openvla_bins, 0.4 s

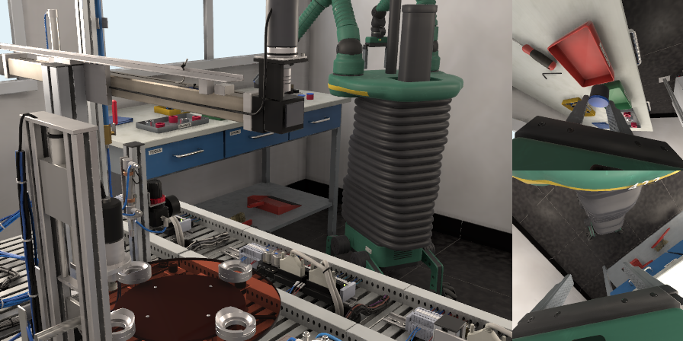R 601 -526 2949, 0 96 29, -94 10 -33, 110. L 4 -434 2833, -64 76 14, 14 29 -95, 40. Base. Camera 569, 0 -96 -29

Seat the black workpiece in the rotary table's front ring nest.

128 128 128 128 128 128 255 85 146 61 129 72 110 79 128 128 128
